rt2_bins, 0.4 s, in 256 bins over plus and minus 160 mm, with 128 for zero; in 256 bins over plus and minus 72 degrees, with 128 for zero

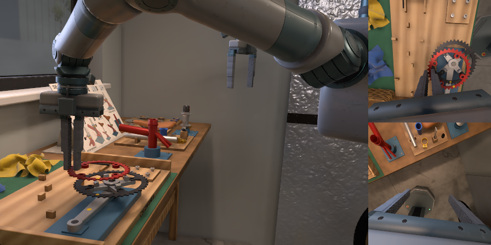R 510 -113 1087, 0 0 -100, 0 -100 0, 128. L 489 609 918, 1 2 -100, -73 -69 -3, 11. Camera -173 958 1158, 66 -73 -18, -73 -68 4

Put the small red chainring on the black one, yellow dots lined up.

0 128 128 128 128 128 128 0 128 105 121 127 128 103 255
